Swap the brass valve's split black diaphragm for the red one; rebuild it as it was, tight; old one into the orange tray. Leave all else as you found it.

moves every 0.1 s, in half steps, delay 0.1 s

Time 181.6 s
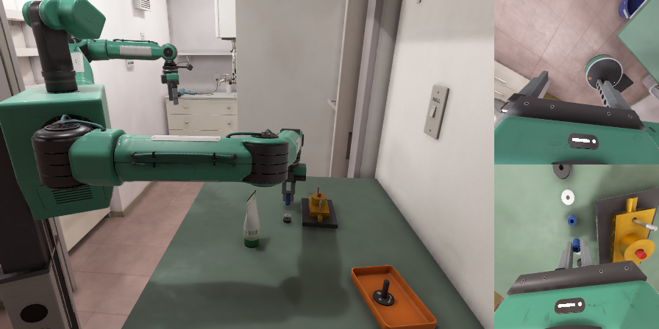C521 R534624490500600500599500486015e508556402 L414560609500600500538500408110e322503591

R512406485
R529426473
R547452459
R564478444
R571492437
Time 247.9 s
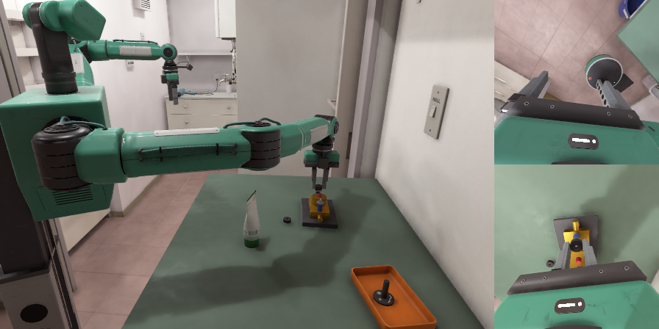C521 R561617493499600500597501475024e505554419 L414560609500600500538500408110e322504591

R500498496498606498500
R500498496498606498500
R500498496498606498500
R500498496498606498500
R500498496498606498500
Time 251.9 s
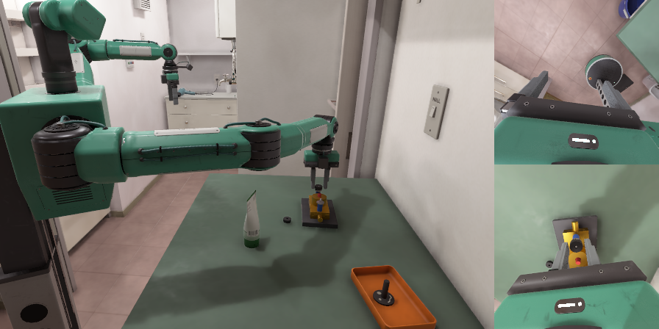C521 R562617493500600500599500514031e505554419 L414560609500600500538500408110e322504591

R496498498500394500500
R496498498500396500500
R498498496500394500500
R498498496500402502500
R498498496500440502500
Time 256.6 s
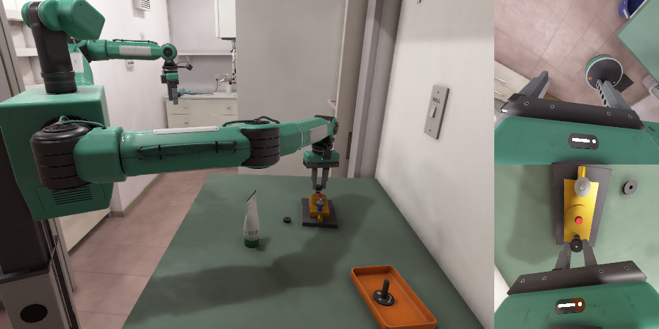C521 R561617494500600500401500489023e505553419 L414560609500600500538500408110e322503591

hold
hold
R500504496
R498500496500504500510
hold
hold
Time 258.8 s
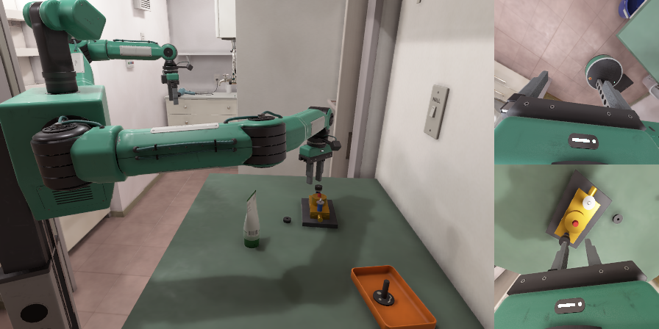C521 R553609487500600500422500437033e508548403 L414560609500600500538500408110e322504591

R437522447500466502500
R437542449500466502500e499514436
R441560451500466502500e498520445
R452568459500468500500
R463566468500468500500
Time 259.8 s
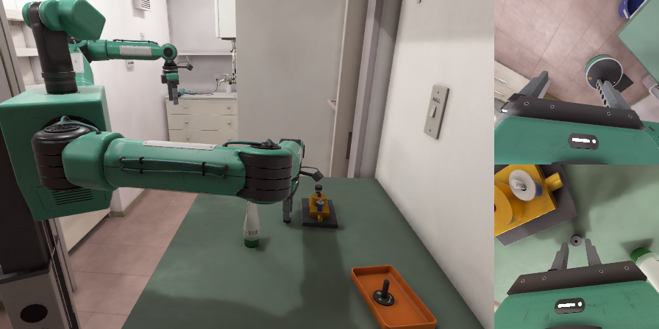C521 R531630470500600500468500405033e507556382 L414560609500600500538500408110e322504591

hold
hold
R500510498500498500500
R500522498500496500500
R498524498500496500500
R498520498500496500500
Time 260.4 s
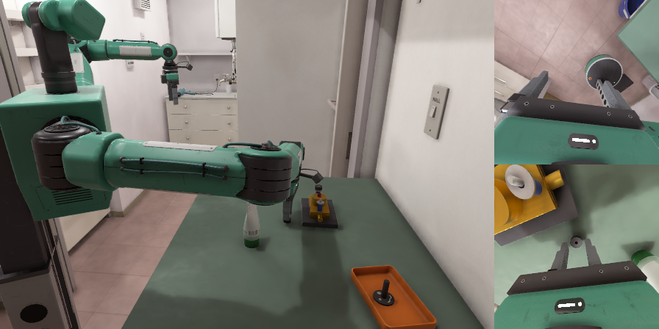C521 R531632470499600500470500405033e507557383 L414560609500600500538500408110e322504591

R498514498500496500500
R498508498500496500500
hold
hold
R500498498500500498467
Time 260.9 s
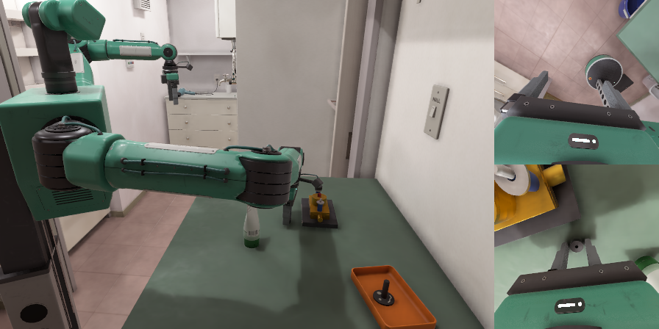C521 R531636470499600500473499404033e507559383 L414560609500600500538500408110e322504591

hold
hold
R498498496
hold
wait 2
R498490498500484500500
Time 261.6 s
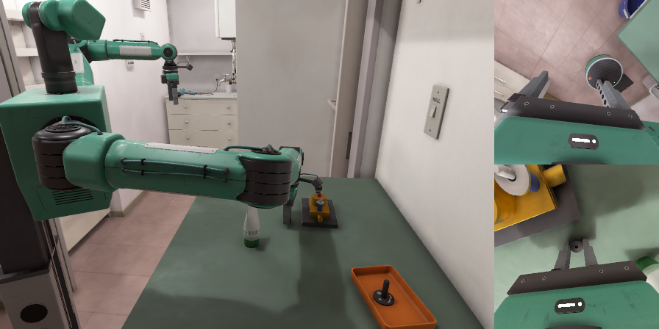C521 R531636470500600500473500404025e507559383 L414560609500600500538500408110e322504591

R500476498500468502500
R504456496502462502500
R510438497502462500500
R523422496500462500500
R536414498500462500500
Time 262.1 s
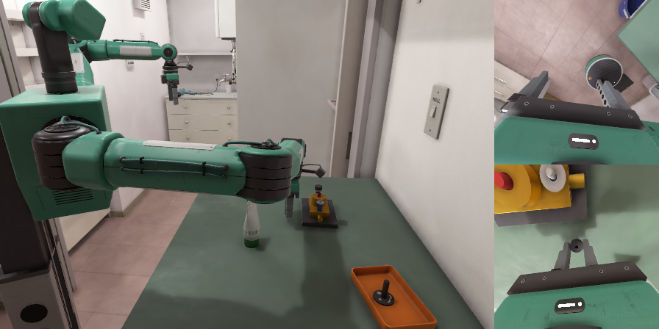C521 R533625470500600500503500400025e507553382 L414560609500600500538500408110e322504591

R550414499500462500500e502458520
R559424498500462500500
R563444497500462500500
R563464497500464500500
R555484498500464500500
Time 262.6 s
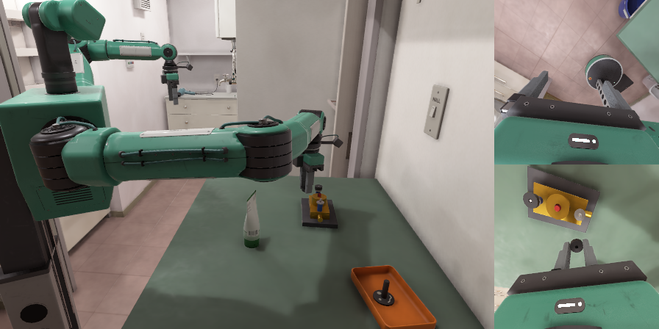C521 R549606470499600500538500408025e507545388 L414560609500600500538500408110e322504591

R542494498500462500500
R526498497500462498500
R514498497500464498500
R506498497500478500500
hold
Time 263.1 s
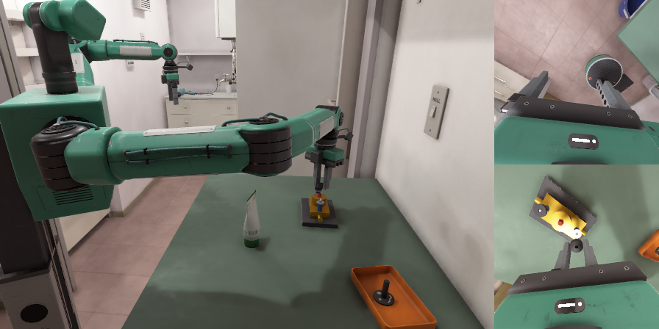C521 R558605470500600499565500424025e507546392 L414560609500600500538500408110e322504591

hold
hold
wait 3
R498510496
R498522496
R498532496
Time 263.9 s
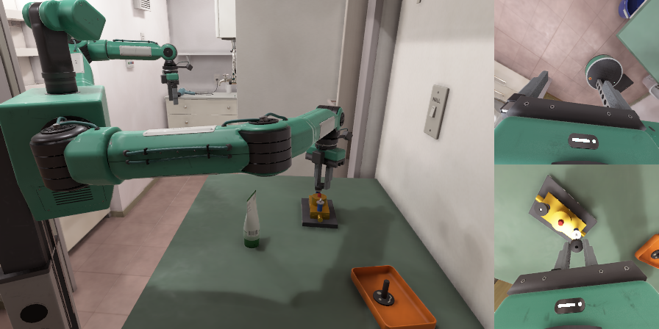C521 R558606470500600499567500426025e507546392 L414560609500600500538500408110e322504591

R498538496
R498532498
R498520498
R496514498
R498510496
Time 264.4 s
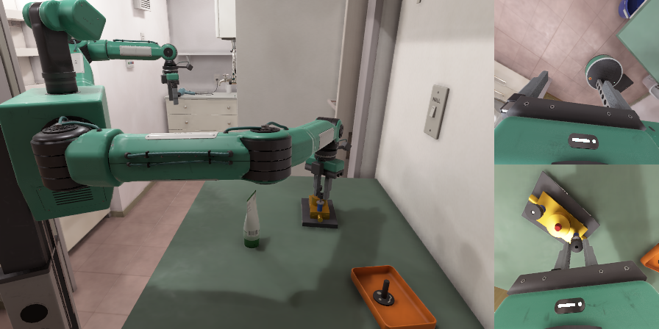C521 R558615470499600499567500426025e508550392 L414560609500600500538500408110e322504591

R498508496
R498504498
R500502498
hold
hold
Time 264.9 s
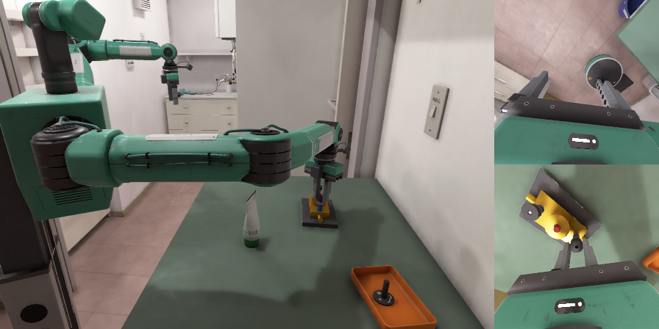C521 R558617470499600499567500426025e508552393 L414560609500600500538500408110e322504591

hold
R500500498502538498500
R500500498502578498500
R500500498500594498500
R500500498500596498500
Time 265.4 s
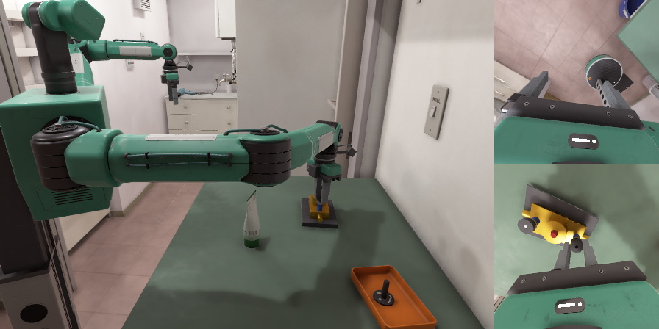C521 R558617470499600500536500407025e508552392 L414560609500600500538500408110e322504591

R500500498500596498500
R500500498500596498500e498492502
R500500496500594498500
R500500496500594498500
R500500496498594498500
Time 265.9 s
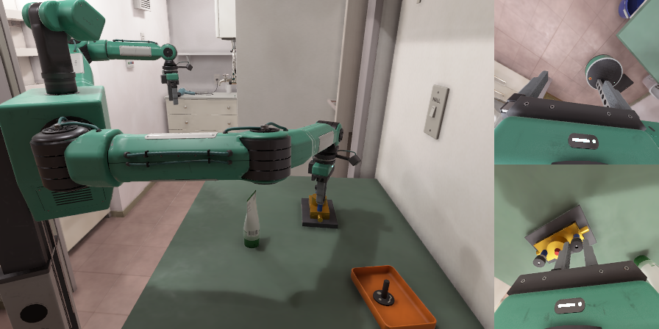C521 R558617470499600500449500414025e508550392 L414560609500600500538500408110e322504591

R500500496498594498500
R500498496498596498500
R500498496498596498500
R498498496498594498500
R498498496498588498500
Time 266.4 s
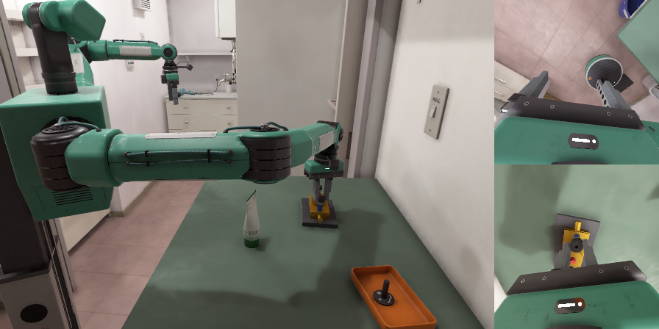C521 R558617470499600501400499495025e508550392 L414560609500600500538500408110e322504591

R498498496498560498500
R498498496498530498510
R498498496498510498507
hold
hold
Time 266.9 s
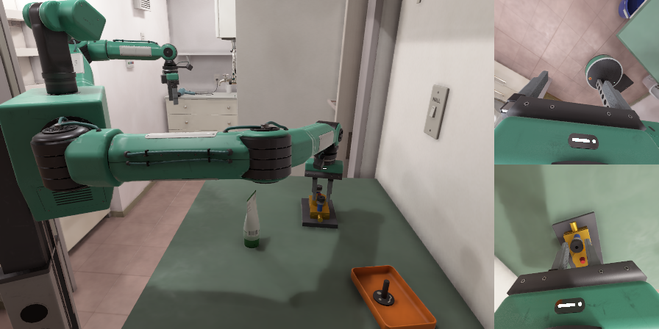C521 R558617470500600500403500525032e508550392 L414560609500600500538500408110e322504591

R498498498500492500500
R498498498500456500500
R498498498500418500500
R498500498500400500500
R498500496500398500500
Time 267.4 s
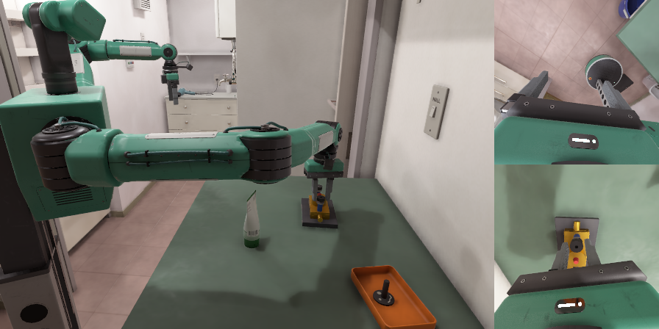C521 R558617470500600500404500473032e508550392 L414560609500600500538500408110e322504591

R498498496500398502500e499500506
R498498498500396502500
R498498498500396500500
R498500496500396500500
R500498496500396500500
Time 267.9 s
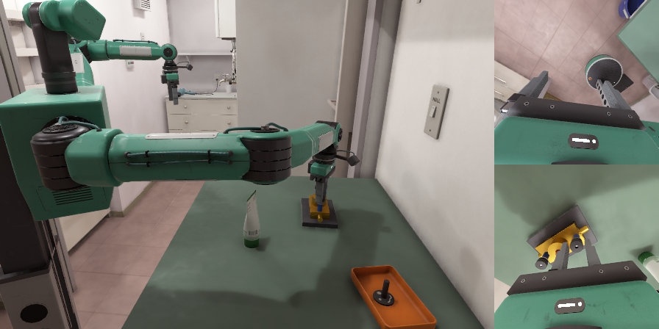C521 R558617470500600500468500405032e508551392 L414560609500600500538500408110e322504591

R498498496500396502500
R498498498500396502500
R498498498502396500500
R498498498502398500500
R498498496500398500500
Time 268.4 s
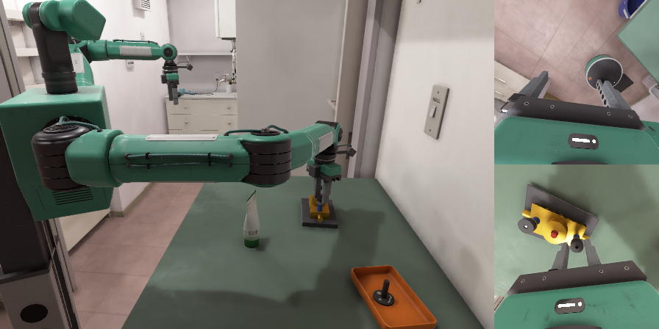C521 R558617470500600500553500415032e508552392 L414560609500600500538500408110e322504591

R498498498500398500500e499498506
R498498498500396500500
R500498498500396500500
R498498496500398502500
R498498496500396502500
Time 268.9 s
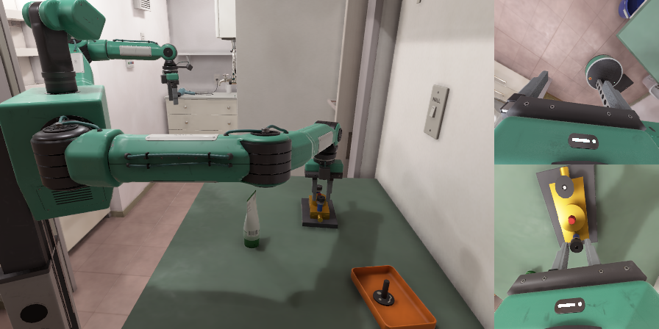C521 R558617470500600499600500507032e508552392 L414560609500600500538500408110e322504591

R498498498500396500500
R498500498500396500500
R498500498500396502500
R498498496500398502500
R498498496500398500500
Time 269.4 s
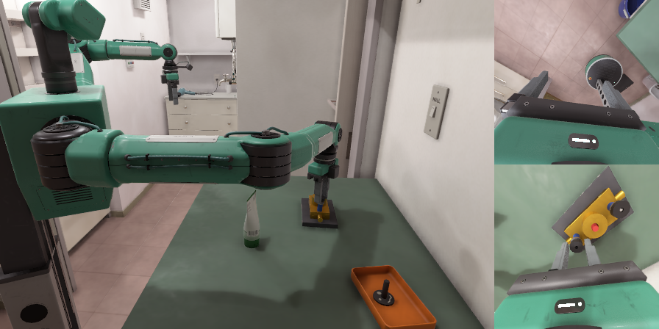C521 R558617470500600500558500581032e508553392 L414560609500600500538500408110e322504591

R498498496500396500500
R498498498500396502500
R498498498500396502500e501496508
R498498498500404500500
R498498498500440500500
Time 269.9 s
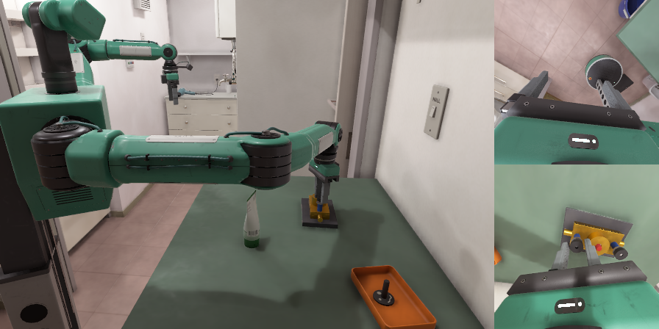C521 R558617470500600500466500594032e508553392 L414560609500600500538500408110e322504591

hold
hold
R498498496500500500468
hold
hold
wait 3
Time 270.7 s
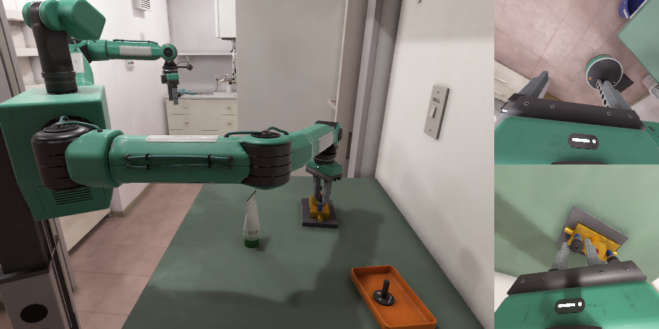C521 R558617470500600500449500586025e508553392 L414560609500600500538500408110e322504591

hold
hold
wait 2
R500498498502544500500
R500498498502588498500
R500498498500602498500
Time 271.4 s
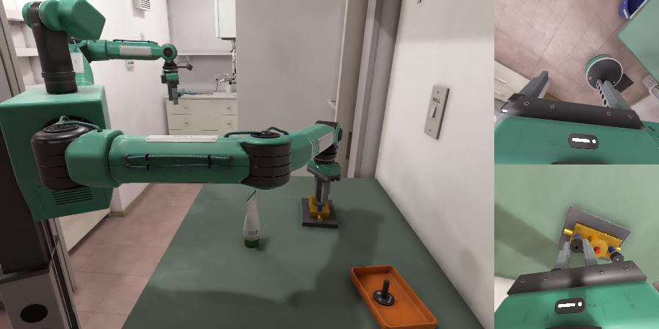C521 R558617470500600500470500595025e508553392 L414560609500600500538500408110e322504591

R500498498500602498500
R500498498500602498500
R500498496500602498500
R500498496500602498500
R500498496500604498500
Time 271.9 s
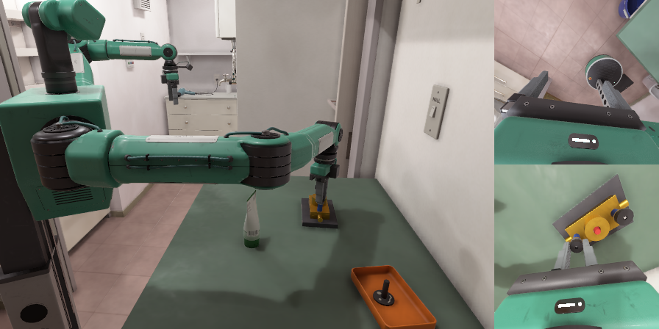C521 R558617470499600500569501573025e508553392 L414560609500600500538500408110e322504591

R500498496500602496500e502494504
R498498496498602498500
R498498496498602498500
R498498496498602498500
R498498496498604498500
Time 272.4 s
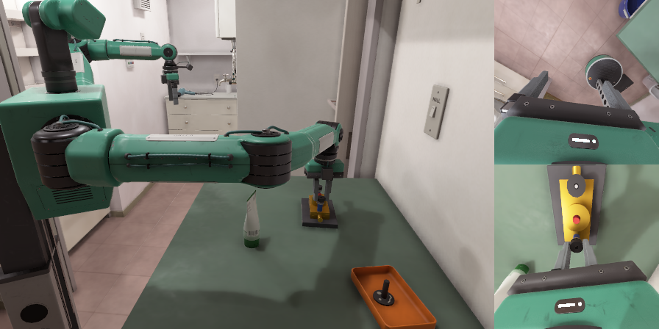C521 R558617470499600500600501494025e508552392 L414560609500600500538500408110e322503591

R498498496498602498500
R498498496498602498500
R498498496498602498500e501492510 Le508498501
R498498496496604498500
R498498496496602498500
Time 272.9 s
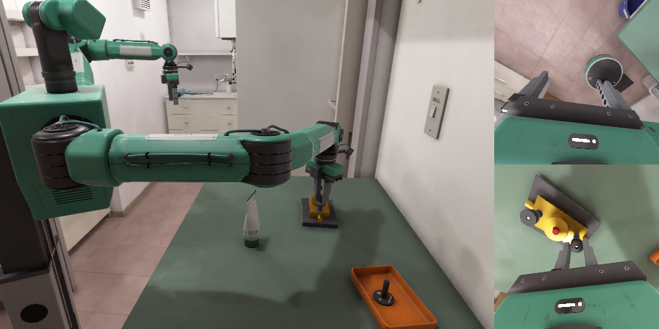C521 R558617470499600501551501414025e508552392 L414560609500600500538500408110e322503591

R498498496498602498500
R498498496498604500500
R498498496498602500500
R498498498496602500500
R498498498498602500500
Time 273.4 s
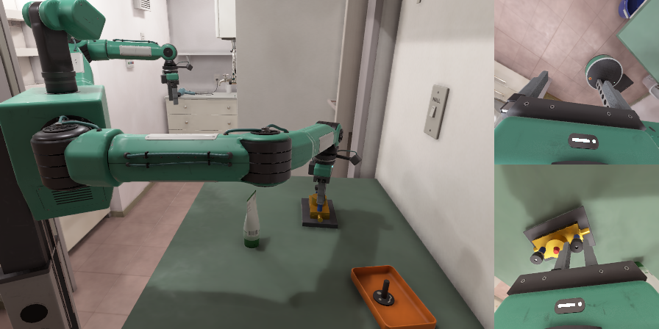C521 R558617470500600501450501414025e508551392 L414560609500600500538500408110e322503591

R498498498498604500500
R498498498498604500500
R498498498498602500500e499492510
R498498498500602500500
R498498498500596500500
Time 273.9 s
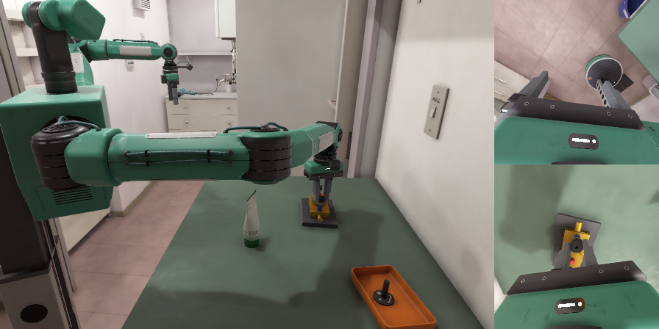C521 R558617470500600501401500483025e508550392 L414560609500600500538500408110e322503591

R498498498500564500500
R498498498500532500510
R498498498500512500507
hold
hold
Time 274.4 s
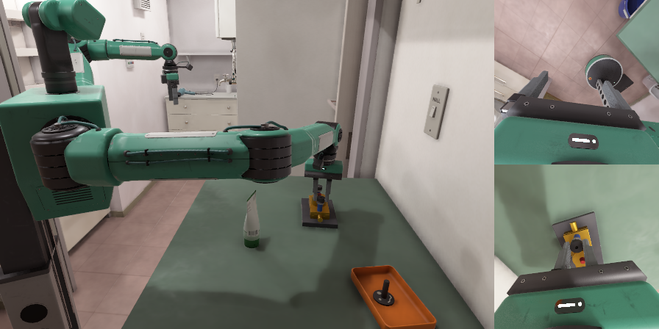C521 R558617470500600500403500525025e508549392 L414560609500600500538500408110e322503591

hold
hold
hold
hold
R498498496500492500500
R498498496500456500500
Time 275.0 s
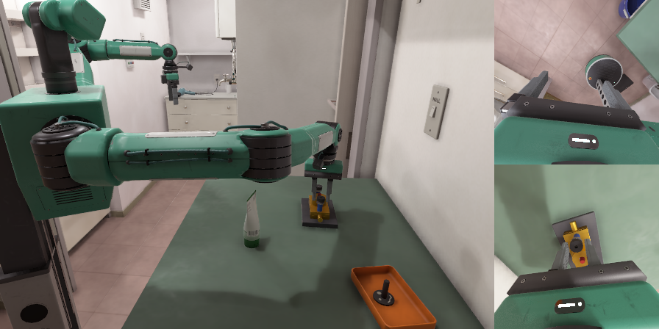C521 R558617470500600500403500524032e508549392 L414560609500600500538500408110e322503591

R498500496500418502500
R498500496500402502500
R498498498500398500500
R500498498500396500500
R498498496500398500500
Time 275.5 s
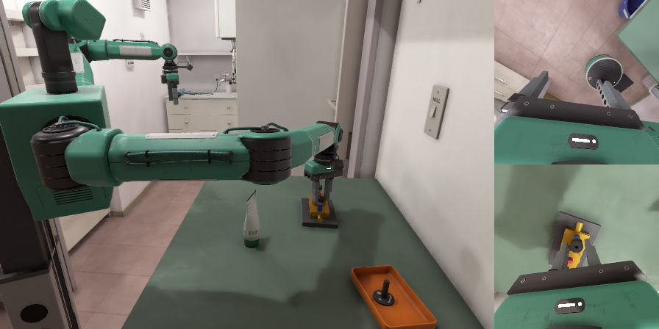C521 R558617470500600500415500447032e508551392 L414560609500600500538500408110e322503591

R498498496500398500500
R498498496500396500500
R498498498500396500500e501500508
R498498498500398502500
R498498498500398502500
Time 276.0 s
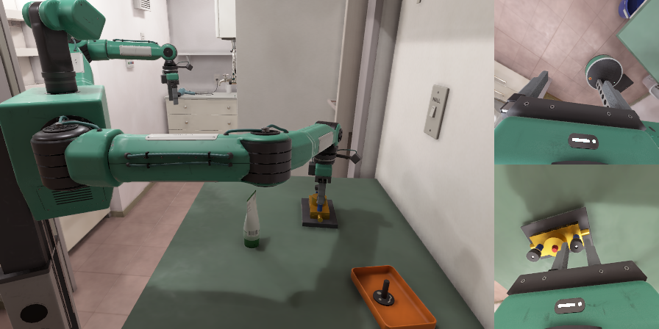C521 R558617470500600500497500400032e508551392 L414560609500600500538500408110e322503591

R498500496500398500500
R500498496502396500500
R498498496502396500500
R498498498500396500500
R498498498500398500500
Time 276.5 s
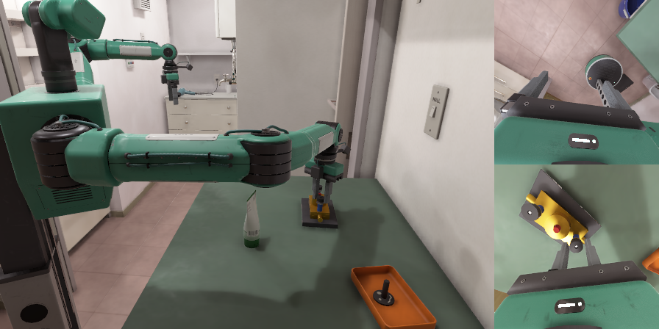C521 R558617470500600500581500441032e508552392 L414560609500600500538500408110e322503591

R498500498500398502500
R498500498500396502500
R498498498500398500500
R498498496500398500500
R498498496500396500500e502498504
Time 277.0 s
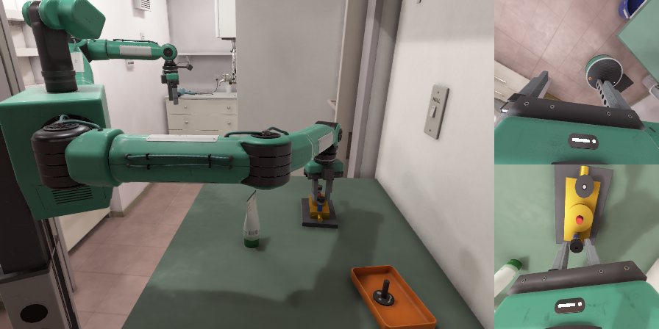C521 R558617470500600500594500534032e508553392 L414560609500600500538500408110e322503591

R498498498500396500500
R498496498500398502500
R498498498500398502500
R498500498500398500500
R498500496500398500500
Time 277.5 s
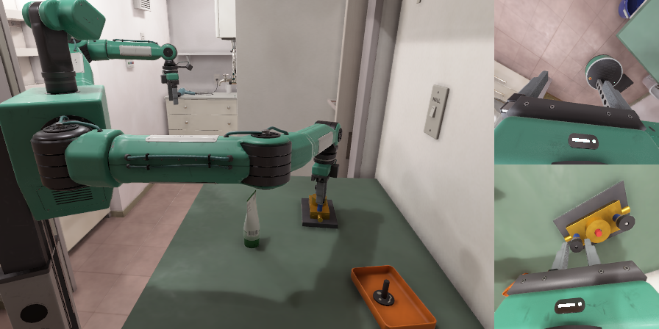C521 R558617470500600500533500594032e508553392 L414560609500600500538500408110e322503591

R498498496500396502500
R498498498500404502500
R498498498500440500500
hold
hold
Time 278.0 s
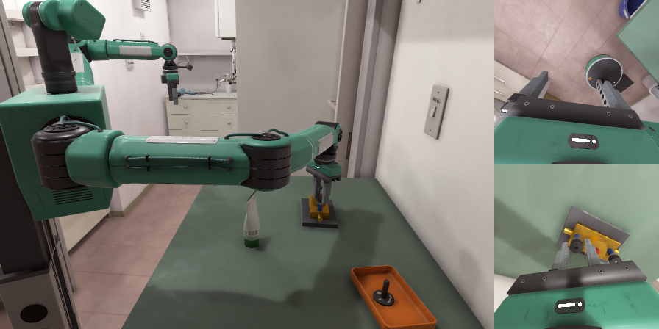C521 R558617470500600500452500588032e508554392 L414560609500600500538500408110e322503591

R498498498500500500468
hold
hold
hold
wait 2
R498498498500544500500
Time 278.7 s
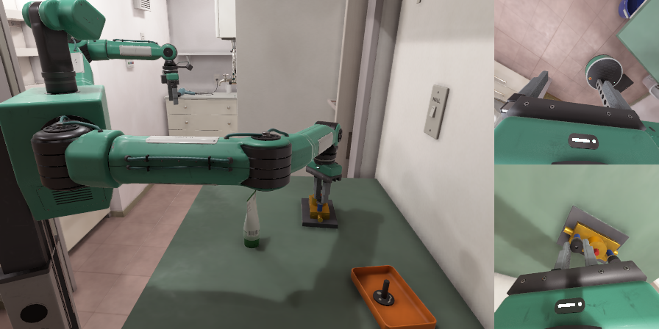C521 R558617470500600500451500587025e508553392 L414560609500600500538500408110e322503591

R498498498500586500500e501494508
R498498498500600498500
R498498498500602498500
R498498498500602498500
R498498496500602498500
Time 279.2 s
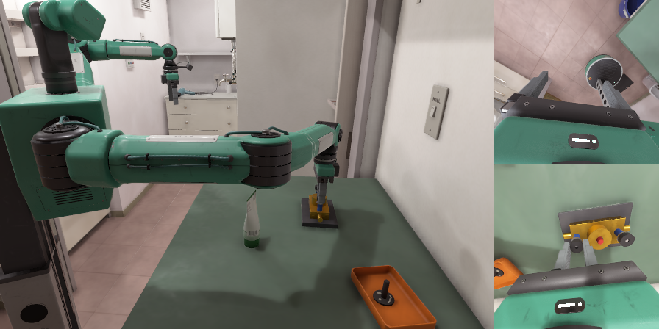C521 R558617470500600500519500598025e508552392 L414560609500600500538500408110e322503591

R498498496500602498500
R498498496500602498500
R498498498500602498500
R498498498500602498500
R498498498498602498500
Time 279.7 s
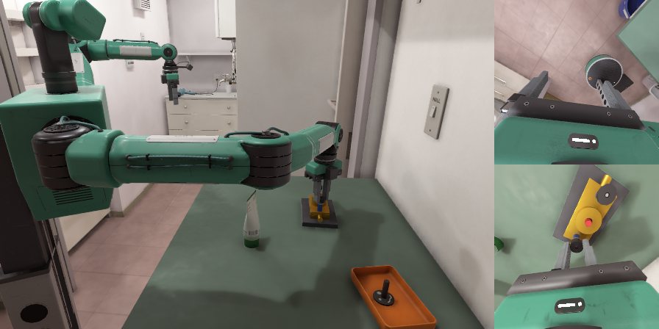C521 R558617470499600500592501540025e508553392 L414560609500600500538500408110e322503590

R498498496498602498500e501494506
R498498496498602498500
R498498496498602498500
R498498496498602498500
R498498496498602498500
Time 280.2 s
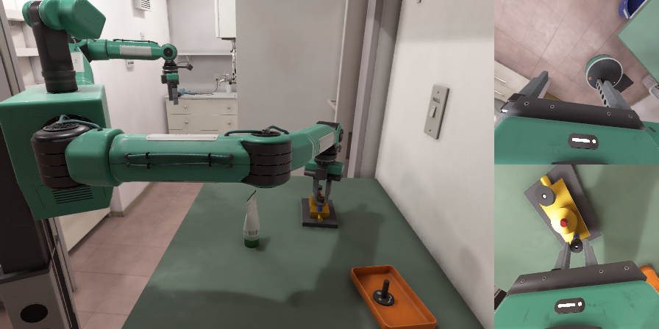C521 R558617470499600500585501447025e508552392 L414560609500600500538500408110e322503591

R498498496498602498500
R498498496498602498500
R498498498496602498500e501492510 Le508498501
R498498498496602498500
R498498498498602498500
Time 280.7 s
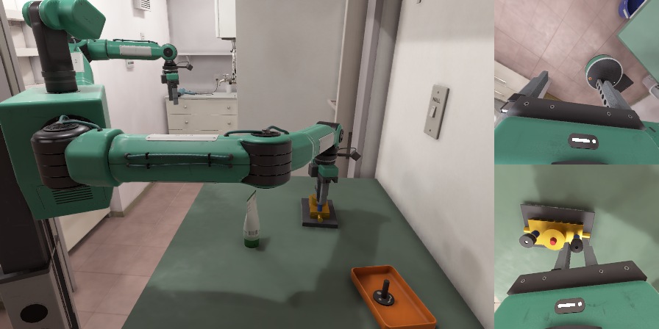C521 R558617470499600501495501400025e508551392 L414560609500600500538500408110e322503590

R498498498498602500500
R498498496498602500500
R498498498498604500500
R498498498498604500500
R498498498498602500500
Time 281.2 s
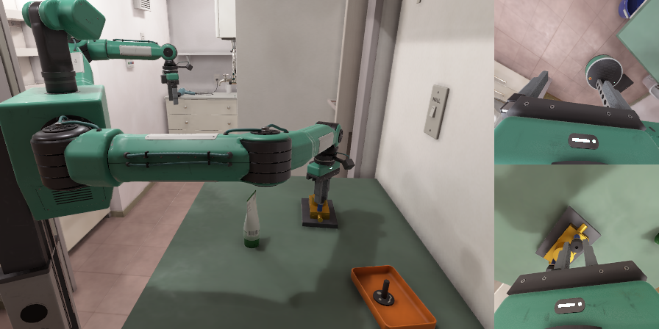C521 R558617470500600501415501448025e508551391 L414560609500600500538500408110e322503590

R498498498498602500500e499492510
R498498498498596500500
R498498498498564500500
R498498498500530500510
R498498498500510500507
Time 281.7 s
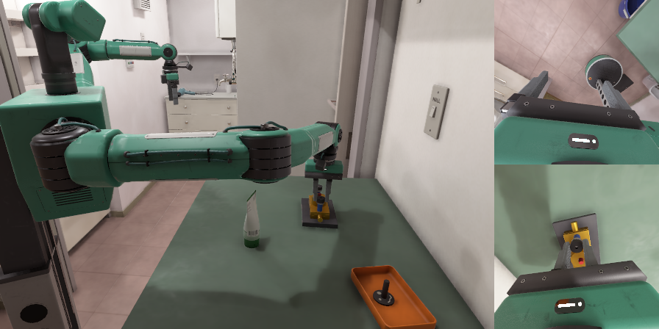C521 R558617470500600500402500520025e508550392 L414560609500600500538500408110e322504590

hold
hold
R498498496500492500500
R498498496500458500500
R498498496500418500500
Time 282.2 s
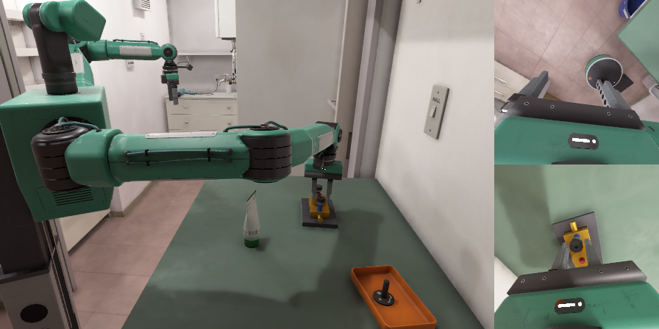C521 R558617470500600500402500518032e508550392 L414560609500600500538500408110e322504590

R498498496500400502500
R498498496500398502500
R498500498500398500500
R500500498500398500500
R498498496500398500500
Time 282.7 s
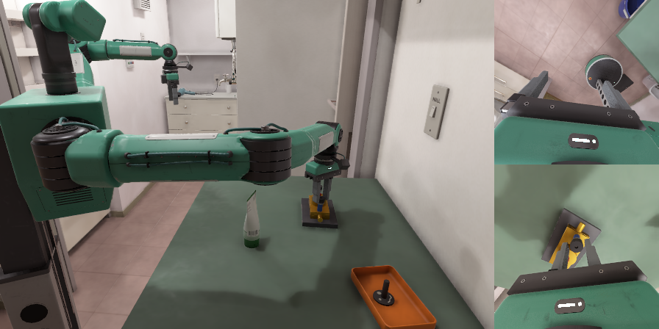C521 R558617470500600500421500439032e508551392 L414560609500600500538500408110e322504590

R498498496500398500500
R498498496500398500500e500498504
R498498498500398500500
R498498498500398502500
R498500498500396502500
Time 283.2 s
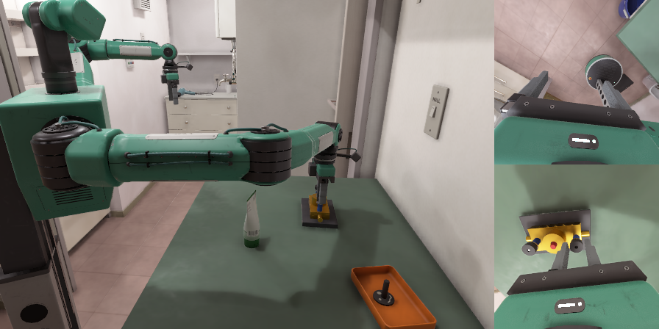C521 R558617470500600500515500401032e508551392 L414560609500600500538500408110e322503590

R500498498502396500500
R498498496502398500500
R498498496500400500500
R498498498500398500500
R498498498500398500500
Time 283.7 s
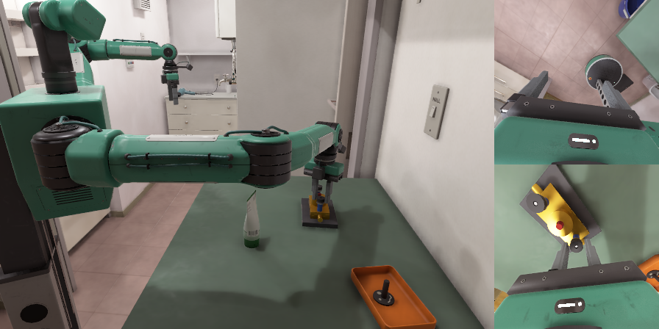C521 R558617470500600500586500448032e508552392 L414560609500600500538500408110e322503590

R498498496500398500500
R498500496500396502500
R498500498500398502500
R498498498500398500500e501498506
R498498498500398500500
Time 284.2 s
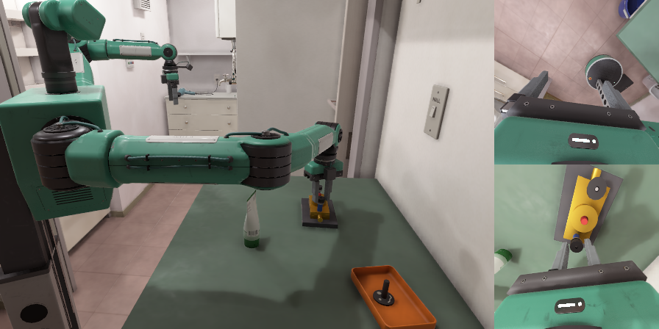C521 R558617470500600500591500542032e508553392 L414560609500600500538500408110e322503590

R498498498500398500500
R498498498500396502500
R498498496500396502500
R498498496500398500500
R498498496500398500500
